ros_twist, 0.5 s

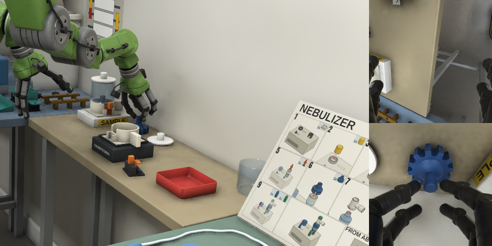R 680 84 61, 44 5 -90, -12 99 0, 23, tips 18 -19 147, 18 20 147, -18 20 147, -18 -20 147. L 364 146 121, 42 -8 -91, -91 5 -42, 126, tips 18 74 147, 18 -74 147, -18 -74 147, -18 74 147. Base. Camera -558 -1338 579, 68 68 -28, 72 -69 9

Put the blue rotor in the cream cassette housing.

right_twist: {linear: {x: 0.002, y: 0.002, z: -0.006}, angular: {x: 0.00, y: 0.00, z: 0.00}}
right_gripper: {position: 0.011}
right_thumb: {thumb_x: 0.000, thumb_y: 0.005, thumb_z: 0.000}
right_index: {index_x: 0.000, index_y: -0.008, index_z: 0.000}
right_middle: {middle_x: 0.000, middle_y: -0.014, middle_z: 0.000}
right_ring: {ring_x: 0.000, ring_y: 0.014, ring_z: 0.000}
left_twist: {linear: {x: 0.000, y: 0.000, z: 0.000}, angular: {x: 0.00, y: 0.00, z: 0.00}}
left_gripper: {position: 0.126}
left_thumb: {thumb_x: 0.000, thumb_y: 0.000, thumb_z: 0.000}
left_index: {index_x: 0.000, index_y: 0.000, index_z: 0.000}
left_middle: {middle_x: 0.000, middle_y: 0.000, middle_z: 0.000}
left_ring: {ring_x: 0.000, ring_y: 0.000, ring_z: 0.000}
cmd_vel: {linear: {x: 0.000, y: 0.000}, angular: {z: 0.000}}
